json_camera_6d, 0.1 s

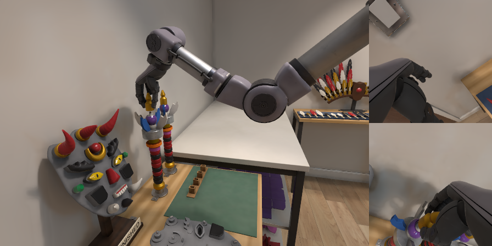R -123 -65 682, 6 95 30, -84 -12 54, 22, tips 15 27 124, 22 64 125, 5 64 125, -12 42 56, -28 40 51. L -308 243 22, 6 95 30, 94 5 -35, 96, tips 15 12 123, 26 -105 124, 5 -106 125, -16 -106 122, -40 -102 103. Base. Camera 500, -6 -95 -30
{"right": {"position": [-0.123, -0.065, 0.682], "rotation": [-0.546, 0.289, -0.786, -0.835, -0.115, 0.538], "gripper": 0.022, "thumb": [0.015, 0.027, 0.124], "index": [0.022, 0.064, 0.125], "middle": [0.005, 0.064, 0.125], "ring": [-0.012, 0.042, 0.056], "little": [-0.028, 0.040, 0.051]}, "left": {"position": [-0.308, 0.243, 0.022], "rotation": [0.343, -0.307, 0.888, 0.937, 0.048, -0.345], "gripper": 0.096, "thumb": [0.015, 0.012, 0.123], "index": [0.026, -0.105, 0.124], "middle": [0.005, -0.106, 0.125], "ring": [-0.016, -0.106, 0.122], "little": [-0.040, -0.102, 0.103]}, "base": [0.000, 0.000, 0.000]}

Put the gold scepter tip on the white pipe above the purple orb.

{"right": {"position": [-0.124, -0.059, 0.683], "rotation": [-0.546, 0.289, -0.786, -0.835, -0.115, 0.538], "gripper": 0.008, "thumb": [0.017, 0.047, 0.118], "index": [0.021, 0.055, 0.122], "middle": [0.005, 0.054, 0.121], "ring": [-0.012, 0.042, 0.057], "little": [-0.027, 0.039, 0.052]}, "left": {"position": [-0.308, 0.243, 0.022], "rotation": [0.343, -0.307, 0.888, 0.937, 0.048, -0.345], "gripper": 0.096, "thumb": [0.015, 0.012, 0.123], "index": [0.026, -0.105, 0.124], "middle": [0.005, -0.106, 0.125], "ring": [-0.016, -0.106, 0.122], "little": [-0.040, -0.102, 0.103]}, "base": [0.000, 0.000, 0.000]}
